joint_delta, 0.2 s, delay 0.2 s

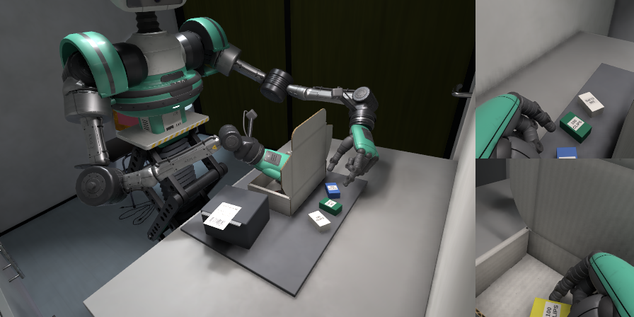R joints 29 25 -45 109 31 -61 45, 462 33 895, -8 42 -90, 96 26 4, 15, tips 14 25 124, 15 66 126, 6 45 63, -10 43 56, -22 42 51. L joints 56 22 -39 54 90 -71 -20, 589 77 927, -36 -48 -80, -77 64 -3, 41, tips 15 -8 125, 15 -85 126, 6 -43 74, -10 -40 66, -22 -39 59. Torso joints 305. Base. Camera 794 -521 1321, -60 65 -47, 77 63 -11

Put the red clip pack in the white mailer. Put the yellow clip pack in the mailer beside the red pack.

R510508507522511479506510t500493500i500509500m500499504r500500502l501500500 L468487499492493528476501t500500500i500500500m500500500r500500500l501500499 B500500500
